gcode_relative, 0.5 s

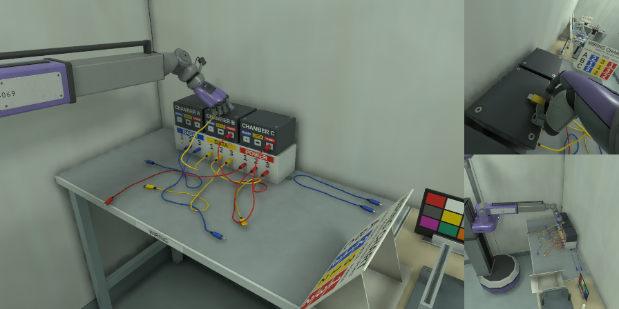R 904 35 956, 37 9 -93, 15 -99 -4, 0, tips 18 34 105, 19 59 104, 7 33 71, -8 29 65, -17 31 58. Base. Camera 71 -849 1423, 62 63 -46, 70 -71 -2

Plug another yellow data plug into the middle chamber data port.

G91 G1 X-32.1 Y-4.3 Z20.1 A0.0 B0.0 C0.0 S0.6
M100 (thumb) -0.4 -4.3 1.5
M100 (index) -1.1 3.6 2.6
M100 (middle) 0.0 -0.5 -1.1
